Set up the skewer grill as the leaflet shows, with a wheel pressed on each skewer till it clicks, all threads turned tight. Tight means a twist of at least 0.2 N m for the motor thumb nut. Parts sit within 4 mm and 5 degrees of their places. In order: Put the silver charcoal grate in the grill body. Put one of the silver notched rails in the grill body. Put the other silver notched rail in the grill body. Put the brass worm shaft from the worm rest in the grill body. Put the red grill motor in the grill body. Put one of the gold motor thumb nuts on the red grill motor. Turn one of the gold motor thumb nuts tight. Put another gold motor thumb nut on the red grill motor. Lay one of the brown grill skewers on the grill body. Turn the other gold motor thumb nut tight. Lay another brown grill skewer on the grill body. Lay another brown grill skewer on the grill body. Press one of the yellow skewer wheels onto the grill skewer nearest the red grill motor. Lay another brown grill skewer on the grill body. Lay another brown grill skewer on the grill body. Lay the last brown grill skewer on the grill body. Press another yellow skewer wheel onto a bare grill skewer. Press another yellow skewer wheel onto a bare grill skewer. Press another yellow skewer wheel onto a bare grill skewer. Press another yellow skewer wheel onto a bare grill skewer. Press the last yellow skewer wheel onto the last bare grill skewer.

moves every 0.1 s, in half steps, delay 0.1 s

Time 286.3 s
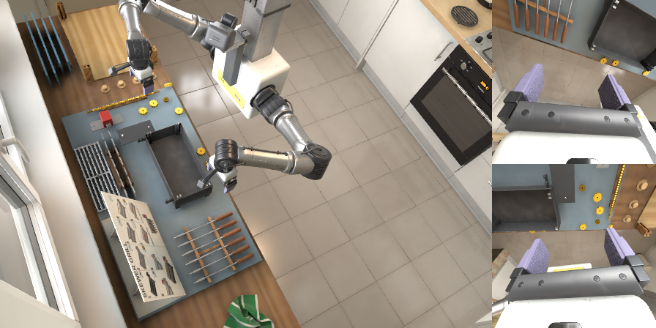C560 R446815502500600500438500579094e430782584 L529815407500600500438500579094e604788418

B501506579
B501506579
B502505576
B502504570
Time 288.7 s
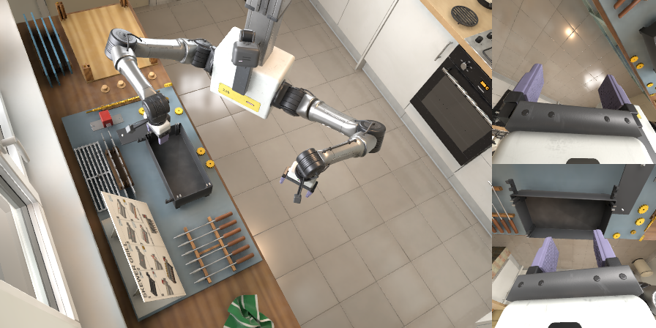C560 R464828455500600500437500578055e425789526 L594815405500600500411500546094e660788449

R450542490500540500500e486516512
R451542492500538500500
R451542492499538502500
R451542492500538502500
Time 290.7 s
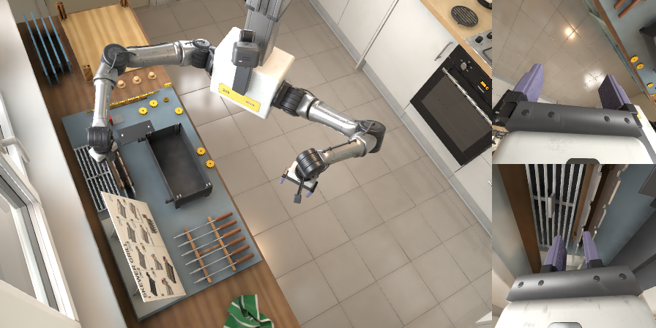C560 R413871446500600500568500573030e417810526 L594815405500600500411500546094e660788449

R452542491500538500500e506518482
R454540491500536502500
R463538493500528502500
R474532496500522500500
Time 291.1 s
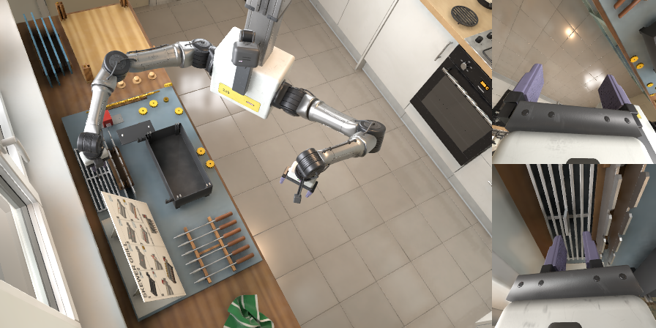C560 R403880444500600501585500553030e418814522 L594815405500600500411500546094e660788449

R485522498498512500500
R493514498498506500500
hold
hold
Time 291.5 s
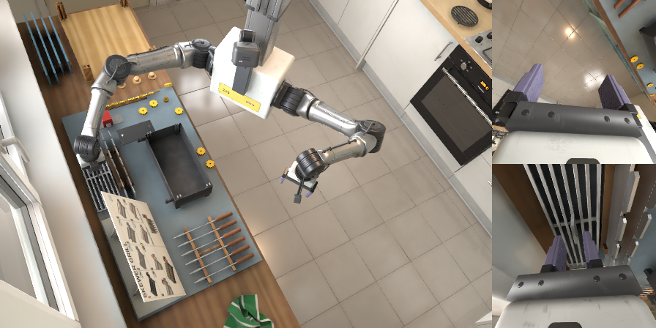C560 R400884443500600500589500546030e418818521 L594815405500600500411500546094e660788449

hold
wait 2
R500508500
R500518500
R500532502
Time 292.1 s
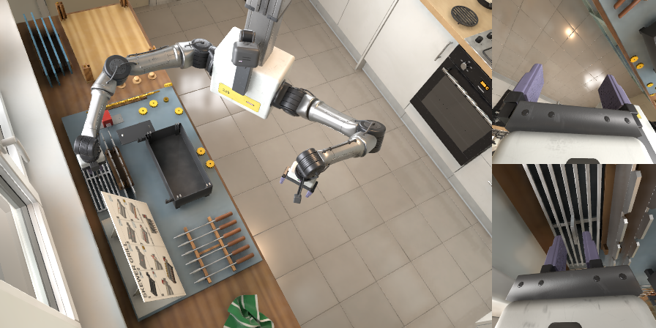C560 R400885443500600500589500546030e418818521 L594815405500600500411500546094e660788449

R500540502
R500542502
R500538502500500500470
R500528500
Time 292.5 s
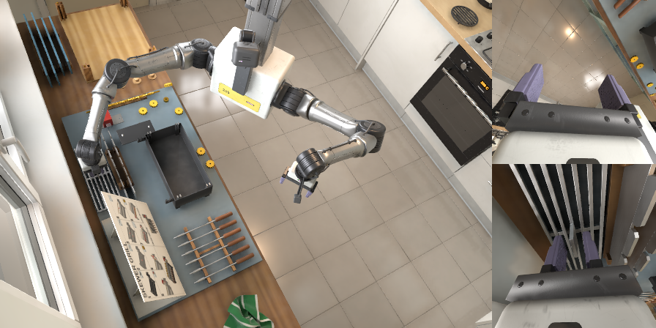C560 R400893444500600500589500546030e418822520 L594815405500600500411500546094e660788449

R500516500
R500506500
hold
hold
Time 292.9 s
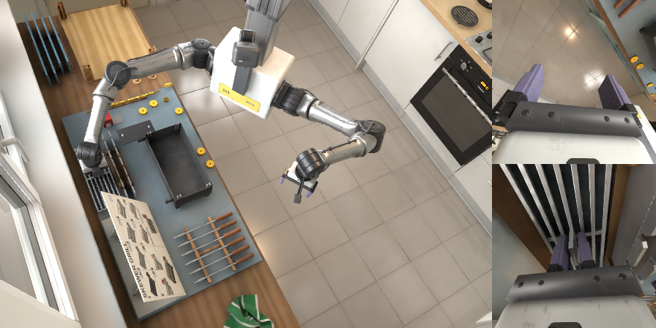C560 R400896444500600500589500546012e418824519 L594815405500600500411500546094e660788449

hold
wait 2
R500488500
R500472500
R500442498
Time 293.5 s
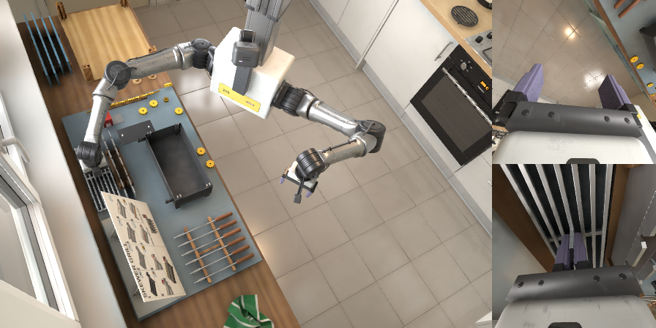C560 R401896444500600500589500546006e418824519 L594815405500600500411500546094e660788449

R500416498
R502394500
R509390504
R528404514e497442528
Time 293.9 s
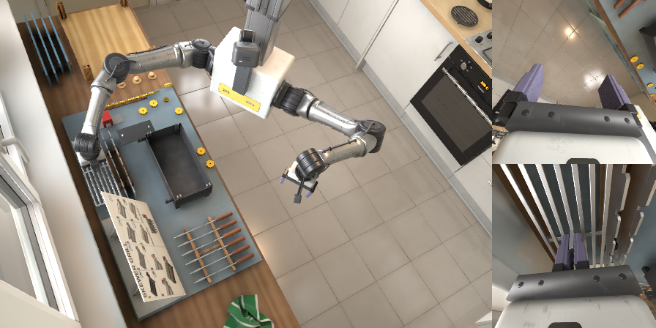C560 R401878444500600500589500546006e418817522 L594815405500600500411500546094e660788449

R549424525e493446537
R574446539e489452548
R591464549
R600472553
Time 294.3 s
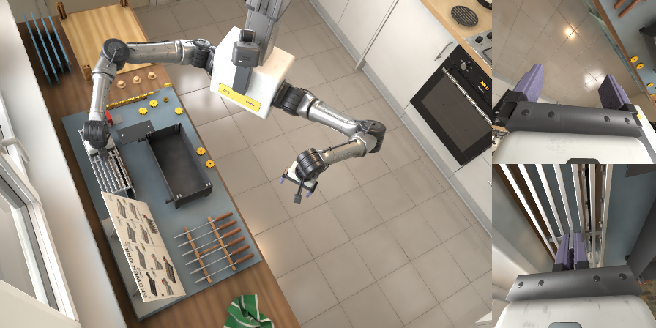C560 R413865450500600500589500546006e416806529 L594815405500600500411500546094e660788449

R602474553
R604478554
R604482554e499476529
R606488554e503474520
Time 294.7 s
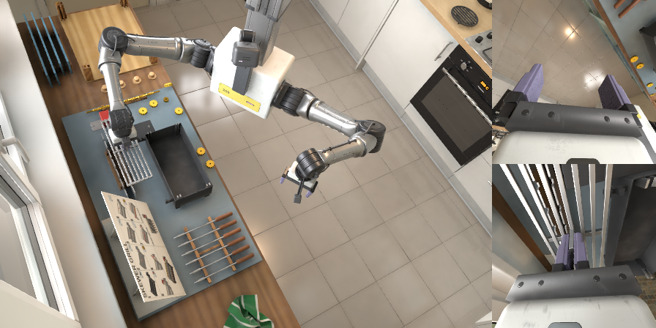C560 R436860463500600500589500546006e414799540 L594815405500600500411500546094e660788449

R606492554e505478511
R605496556e505482505
R602498555e508480498
R595496550e512480491
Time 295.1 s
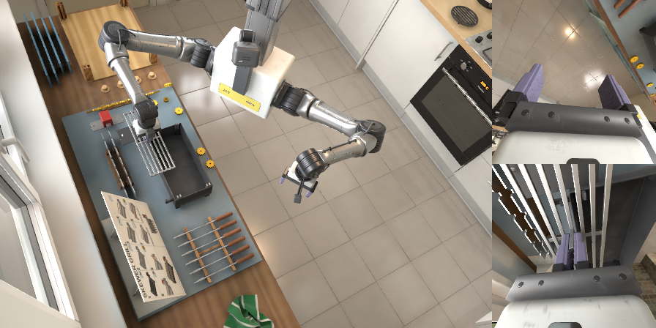C560 R455859473500600500589500546006e415796542 L594815405500600500411500546094e660788449

R583498543e515482484
R559498531e513486484
R537498517e508490490
R516498506e504496493
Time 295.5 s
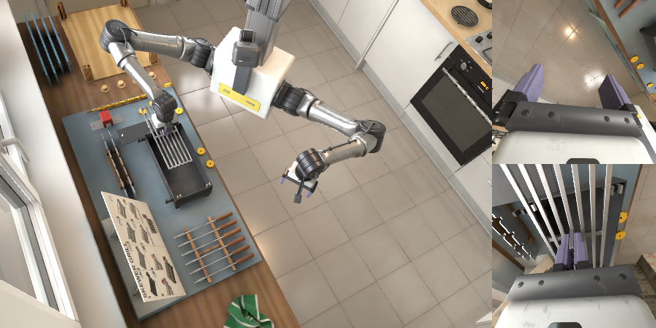C560 R470859481500600500589500546006e417792540 L594815405500600500411500546094e660788449

Re501498498
R500496500
hold
hold
hold
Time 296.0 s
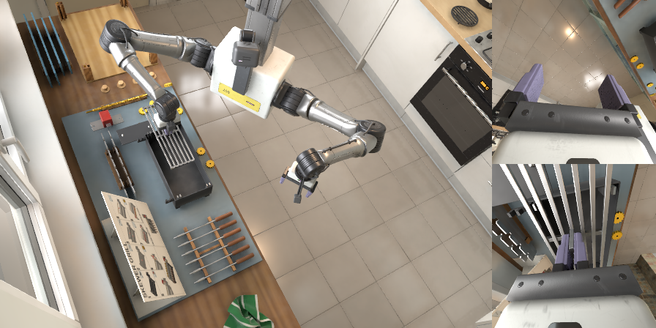C560 R471859481500600500589500546006e418792539 L594815405500600500411500546094e660788449

R506498490
R511498479
R522500457
R532502438
R541504424
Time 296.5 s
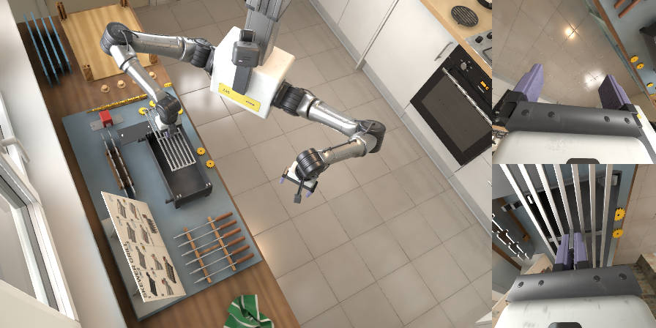C560 R474860477500600500589500546006e420791534 L594815405500600500411500546094e660788449

R543506417e548496418
R539508426
R531510443
R518516467
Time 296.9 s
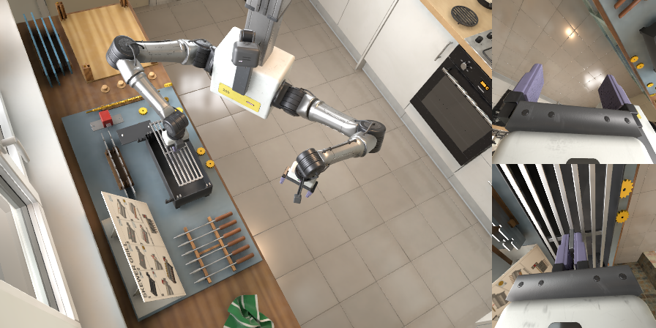C560 R482862461500600500589500546006e428791518 L594815405500600500411500546094e660788449

R508520484
R500530494
R500540498
R500552500
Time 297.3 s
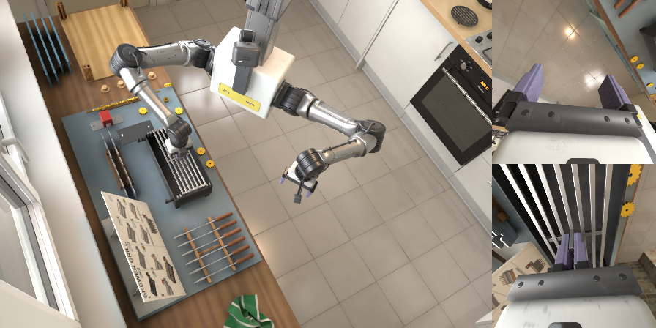C560 R485867457500600500589500546006e431794512 L594815405500600500411500546094e660788449

R500560500
R498562500e503530481
R498558500e506524482
R500546500
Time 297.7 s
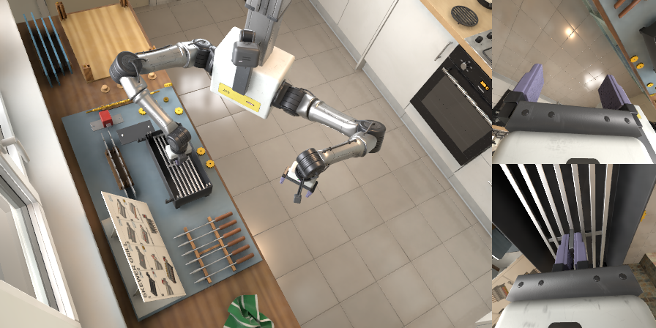C560 R485879457500600500589500546006e431801509 L594815405500600500411500546094e660788449

R500538500500500500516
R500522500
R500510500
hold
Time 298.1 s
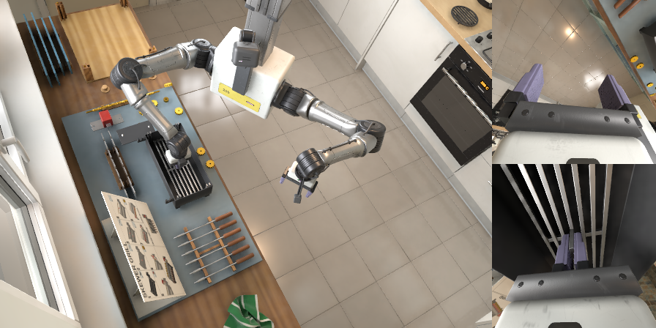C560 R485888457500600500589500546006e431805506 L594815405500600500411500546094e660788449

R500502500
hold
hold
hold
hold
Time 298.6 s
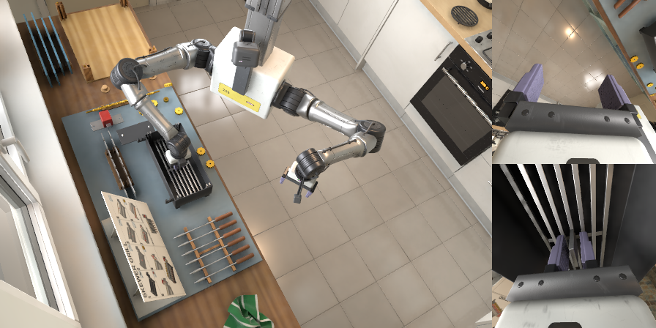C560 R485888457500600500589500546022e431805506 L594815405500600500411500546094e660788449

R500498500 L500496500
R500490500e502490500 L500490500e500490500
R500478500e502476500 L500478500e500478500
R500466498e501464498 L500466500e500466500
R500456498e500458500 L500456500e500458500
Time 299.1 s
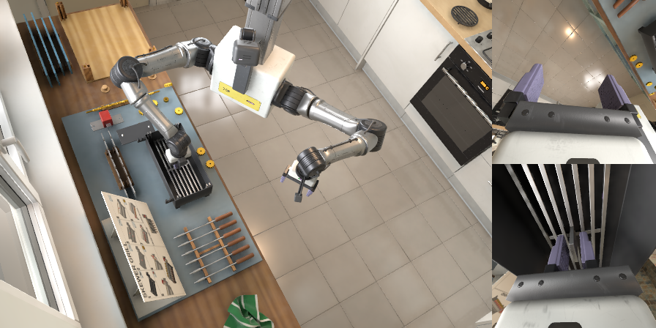C560 R485885457500600500589500546022e431803506 L594812405500600500411500546094e660786449

R500446500e499452502 L500448500e498452500
R500448500e499452502 L500448500e498452500
R500452500e500454500 L500450500e498454500
R500458500e500458500 L500458500e500458500
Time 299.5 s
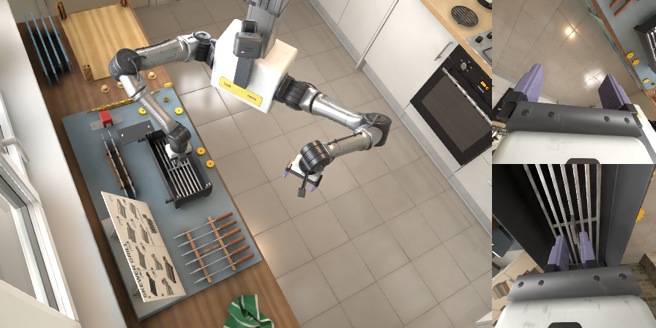C560 R485875456500600500589500546022e431793507 L594801405500600500411500546094e660777449

R500458500e500458500 L500460500e500458500
R500458500e500458500 L500458500e500458500
R500458500e500458500 L500458500e500458500
R500460500e500460500 L500460500e500460500
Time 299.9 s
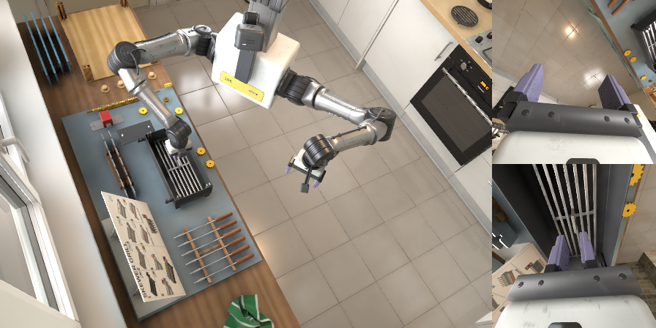C560 R485866456500600500589500546022e431784507 L594792405500600500411500546094e660768449

R500462500e500462500 L500462500e502462500
R500460500e500460500 L500460500e500460500
R500460500e500460500 L500460500e500460500
R500460500e500460500 L500460500e500460500
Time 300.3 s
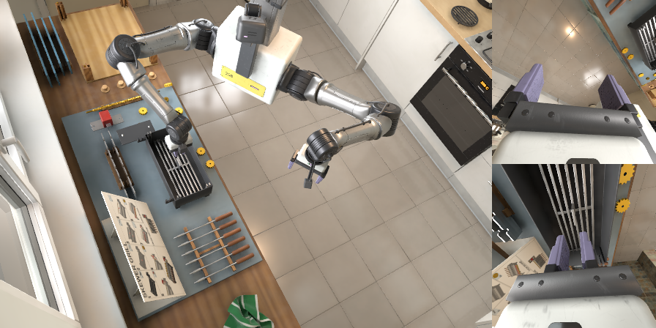C560 R485857456500600500589500546022e431776507 L594784405500600500411500546094e660760449

R500460500e500460500 L500460500e500460500
R500460500e500460500 L500460500e500460500
R500460500e500460500 L500460500e500460500
R500462500e500460498 L500462500e500460500
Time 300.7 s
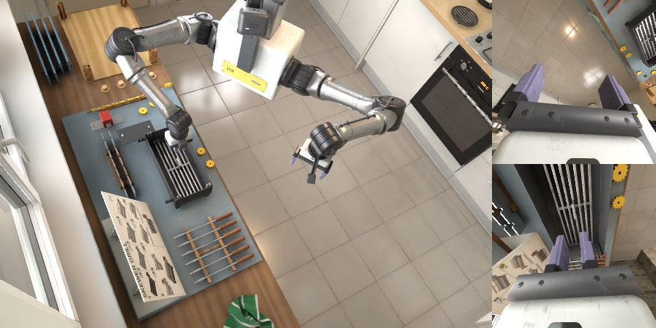C560 R485849456500600500589500546022e431768507 L594776405500600500411500546094e660751449

R500460500e500458500 L500460500e500458500
R500462500e500460498 L500462500e502460500
R500468500e501462496 L500468500e504462499
R500482500 L500480500e502474500
